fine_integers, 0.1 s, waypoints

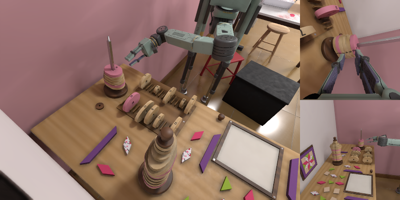R 665 -373 148, 85 -39 -35, 20 -38 90, 28. Base. Camera 1310 16 695, -61 -24 -76, -43 90 6
66514,-37330,14785,18525,8645,9129,2838,0,0,0

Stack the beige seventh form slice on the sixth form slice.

66098,-34198,14100,23408,5785,6918,2840,6,1,0
